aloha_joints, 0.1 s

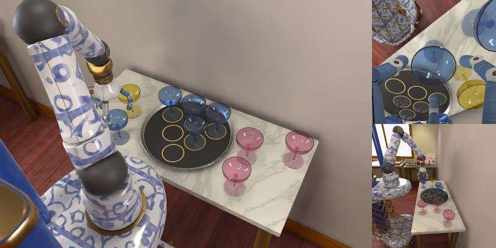R joints -64 26 -29 122 20 37 -3, 355 240 139, 0 -1 -100, 91 41 0, 92, tips 0 -54 147, 47 27 146, -47 27 146. Torso joints 520. Base. Camera -230 -405 1011, 56 34 -75, 49 -87 -3
[-1.124, 0.456, -0.512, 2.129, 0.357, 0.642, -0.060, 0.65, 0.000, -0.054, 0.147, 0.047, 0.027, 0.146, -0.047, 0.027, 0.146, 0.520, 0.000, 0.000, 0.000]

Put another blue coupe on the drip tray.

[-1.101, 0.475, -0.490, 2.136, 0.377, 0.612, -0.090, 0.68, 0.000, -0.057, 0.147, 0.049, 0.028, 0.146, -0.049, 0.029, 0.146, 0.520, 0.000, 0.000, 0.000]
